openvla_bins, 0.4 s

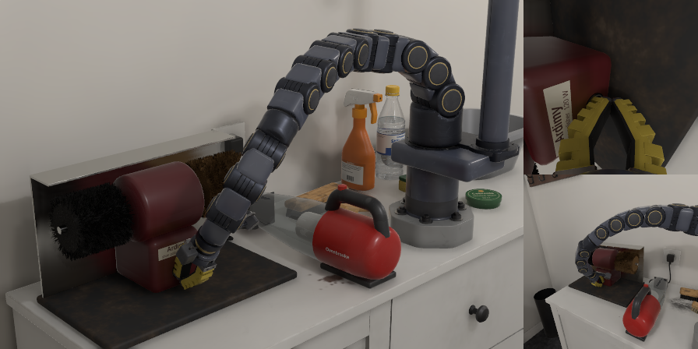R -123 164 1389, -40 61 68, 54 76 -36, 0. Camera 647, -1 -95 -32

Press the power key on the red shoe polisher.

130 127 125 128 128 128 0
